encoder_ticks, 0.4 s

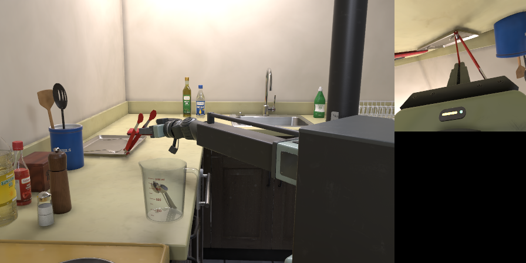R joints -80 352 66 -21 113, 162 1108 128, -16 98 -15, -99 -17 0, 4. Torso joints 576. Camera -654 -128 410, 66 73 -19, 74 -67 0
1139,352,2796,1804,3329,4,576

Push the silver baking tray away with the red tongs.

1142,338,2785,1805,3339,0,576
